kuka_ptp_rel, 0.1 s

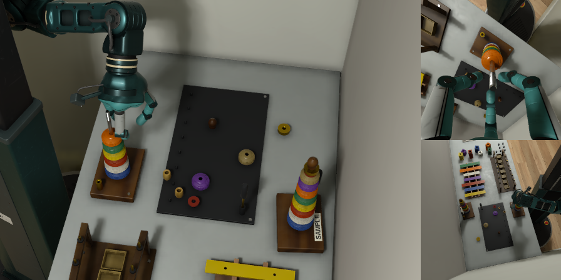R joints 86 -13 124 -38 -95 -118, 29 -242 177, 0 0 -100, 93 38 0, 35, tips 0 -27 151, 22 12 151, -23 13 151. Torso joints 830. Base. Camera -667 -820 1332, 52 28 -81, 49 -87 1

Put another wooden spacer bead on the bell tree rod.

PTP_REL {A1 -0.51, A2 1.81, A3 -3.94, A4 -0.24, A5 1.10, A6 2.05}
GRIP(30.0)
SET_thumb({thumb_x 0.0, thumb_y -0.8, thumb_z 1.0})
